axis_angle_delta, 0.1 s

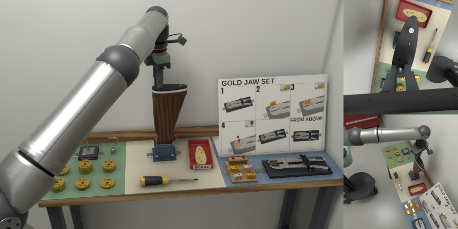R 636 -340 310, 0 0 -100, -95 -31 0, 15. Camera -435 -286 821, 86 -8 -51, -10 -100 -1

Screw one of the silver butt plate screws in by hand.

position: 0.0 0.0 0.0; rotation: 0.00 0.00 1.00 21.7; gripper: 0.0
